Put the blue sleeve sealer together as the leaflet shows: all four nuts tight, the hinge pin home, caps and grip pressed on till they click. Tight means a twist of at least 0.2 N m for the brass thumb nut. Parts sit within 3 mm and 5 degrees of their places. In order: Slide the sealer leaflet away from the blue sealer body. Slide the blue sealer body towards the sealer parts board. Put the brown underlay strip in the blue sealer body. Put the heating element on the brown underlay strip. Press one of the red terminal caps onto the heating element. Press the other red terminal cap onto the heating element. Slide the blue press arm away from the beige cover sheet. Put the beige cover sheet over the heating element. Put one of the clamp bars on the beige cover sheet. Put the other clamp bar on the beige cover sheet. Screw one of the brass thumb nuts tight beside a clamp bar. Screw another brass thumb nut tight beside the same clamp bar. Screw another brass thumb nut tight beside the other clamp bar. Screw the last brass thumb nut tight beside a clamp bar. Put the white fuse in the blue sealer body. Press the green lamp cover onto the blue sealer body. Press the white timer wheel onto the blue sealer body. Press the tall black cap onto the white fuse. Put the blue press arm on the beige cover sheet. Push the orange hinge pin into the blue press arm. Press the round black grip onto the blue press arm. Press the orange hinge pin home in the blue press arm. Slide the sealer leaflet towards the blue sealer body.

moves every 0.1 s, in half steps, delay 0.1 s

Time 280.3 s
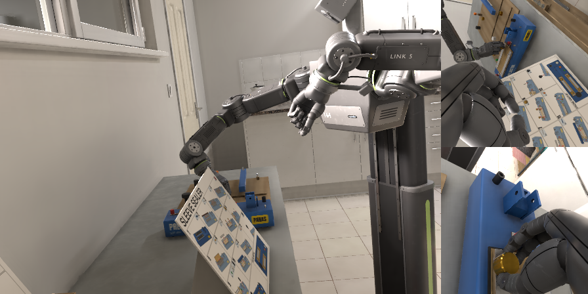C511 R487612602500600500584500445017t512524604i520555605m505553604r491534553l483533548e512540662 L540542481447582478508479403000t515469591i516452592m506463562r492466556l482467550e636509461

R502498502500540500500m500497499r500500498l500500498
R502498502500576500500r500500498l500500498
R502498502500604500500t503514496r500500498e534482569
R502498502500620500500r500501498l500500498
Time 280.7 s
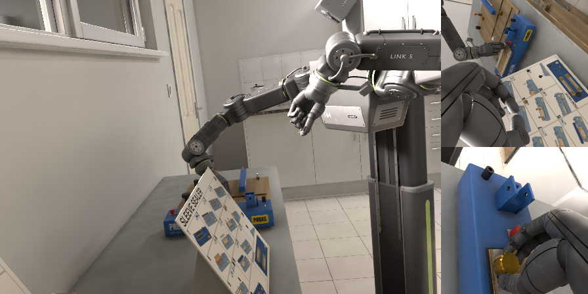C511 R487612602500600500571500429016t510525604i520554605m505552604r492534550l482533546e514539667 L540542481447582478508479403000t515469591i516452592m506463562r492466556l482467550e636509461

R502498502500622500500
R502498502498618500500
R502498502498610502500r500501498l500501499
R504498500498602502500
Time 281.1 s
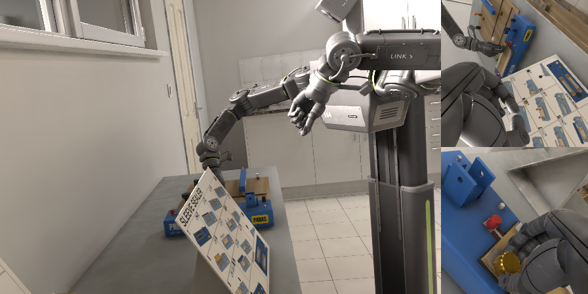C511 R487612603500600502507502400016t510525604i520554605m505552604r492535549l482533544e521535679 L540542481447582478508479403000t515469591i516452592m506463562r492466556l482467550e636509461

R506498497498596500500e525510525
R506498497496598500500
R504498498498608502500
R502496498498618504500t507513496m500495498r500501500l500501500
